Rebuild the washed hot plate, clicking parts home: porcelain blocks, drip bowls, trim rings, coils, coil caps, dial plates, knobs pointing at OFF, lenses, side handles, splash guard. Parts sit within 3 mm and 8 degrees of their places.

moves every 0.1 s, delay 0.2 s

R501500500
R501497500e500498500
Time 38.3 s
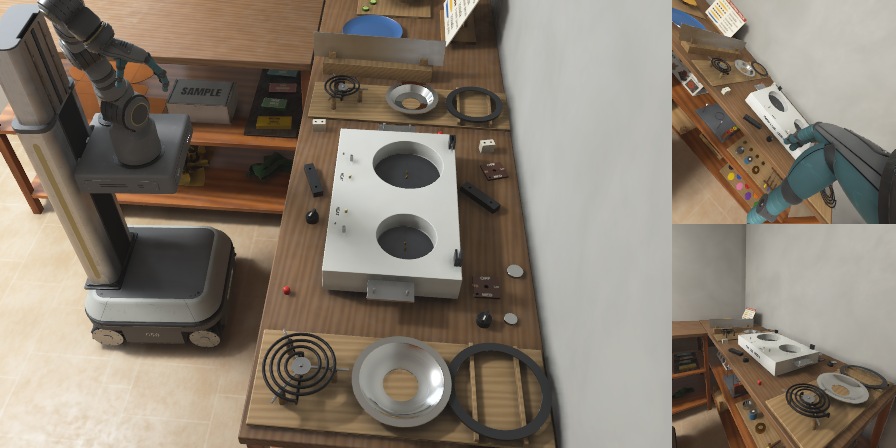C548 R397693524500600500600500499081t513490603i518589604m503590605e350701573

R501491500e500491500
R501482500e500483500
R501473500e501477496
R501466500e504476490
R501466500e504475492
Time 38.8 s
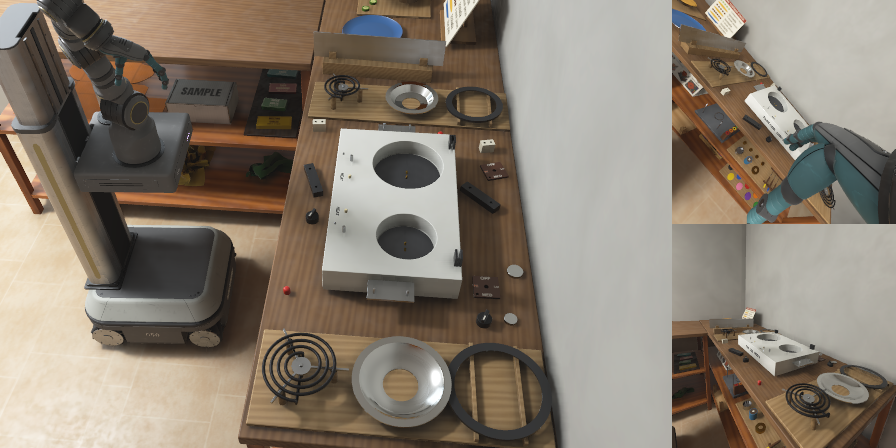C548 R397690524500600500600500499081t513490603i518589604m503590605e350698572

R501469499e503474494
R501471499e501473498
R501472500e500472499
R501473500e499471502
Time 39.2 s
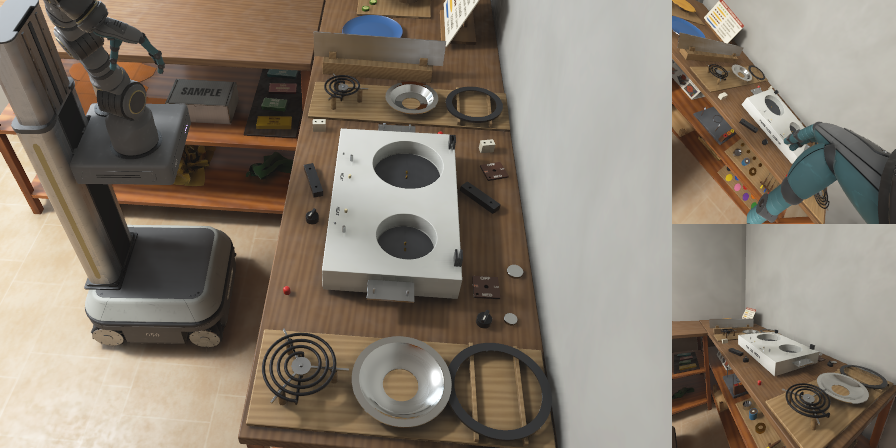C548 R397680524500600500600500499081t513490603i518589604m503590605e351690570

R501479500e496468510
R501487500e496476510
Re497486508
hold
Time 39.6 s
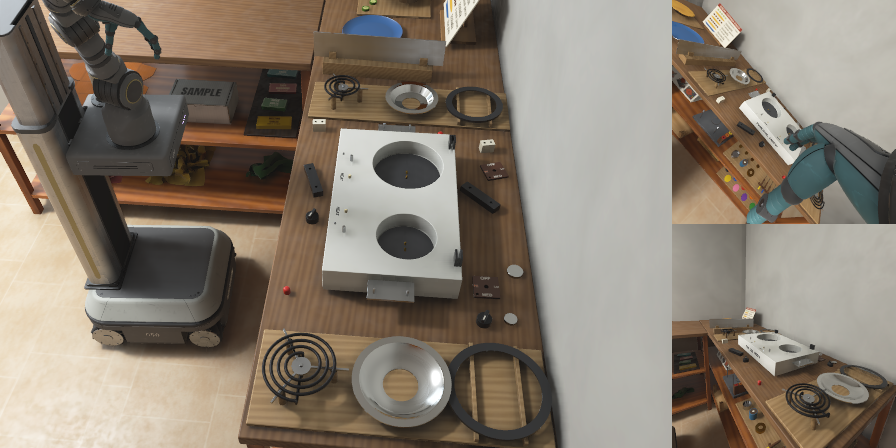C548 R397672524500600500600500499081t513490603i518589604m503590605e350681572

hold
R501499500
hold
hold
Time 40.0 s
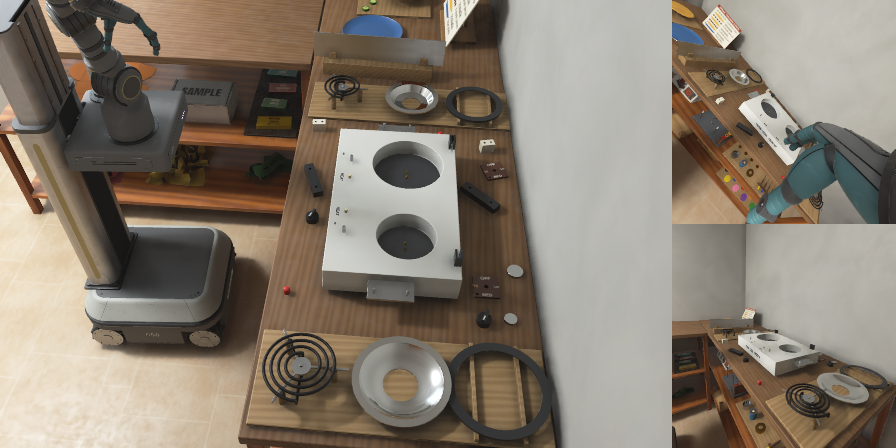C548 R397671524500600500600500499081t513490603i518589604m503590605e350679573

B501500500
B507501499
B518503497
B531504495
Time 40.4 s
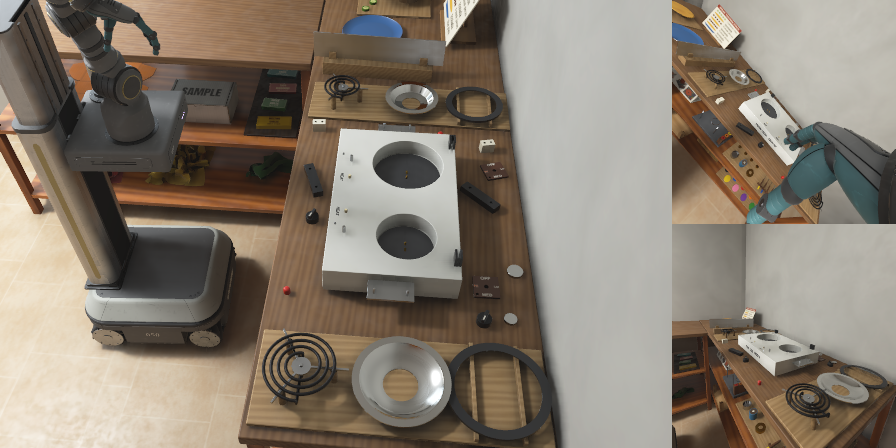C548 R397671524500600500600500499081t513490603i518589604m503590605e350679572

B542505494
B551507493
B558508491
B563508490
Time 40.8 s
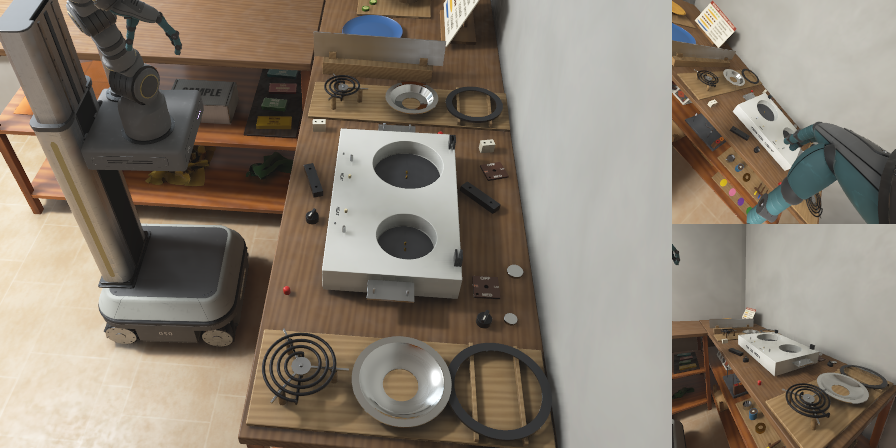C548 R410671525500600500600500497081t513490603i518589604m503590605e362679574

B565508490
B565509491
B562509491
B558508491
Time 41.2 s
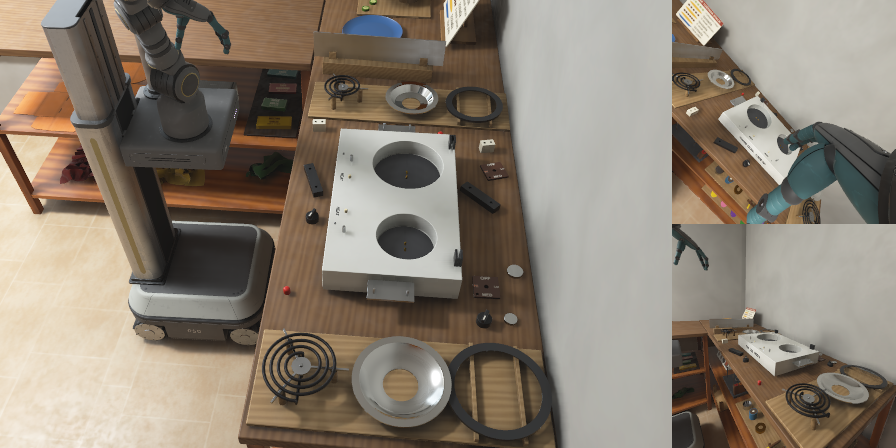C548 R435671526500600500600500495081t513490603i518589604m503590605e387679576

B550506492
B541505494
B530504496
B518503497
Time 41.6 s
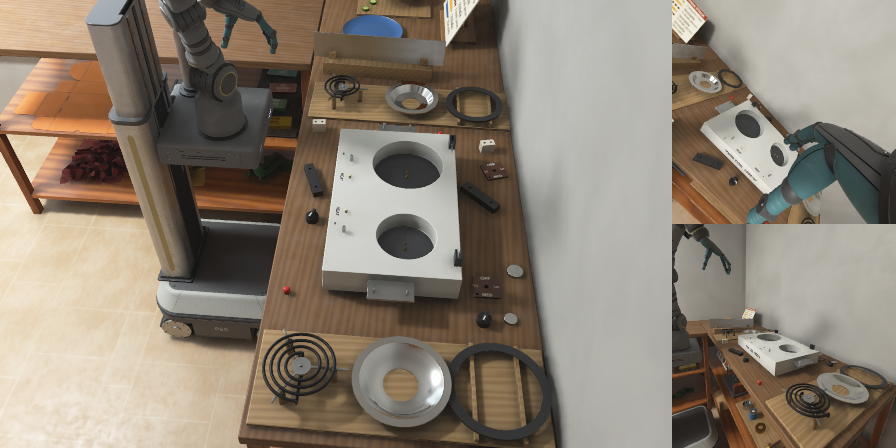C548 R459671527500600500600500492081t513490603i518589604m503590605e415679578

hold
hold
hold
hold
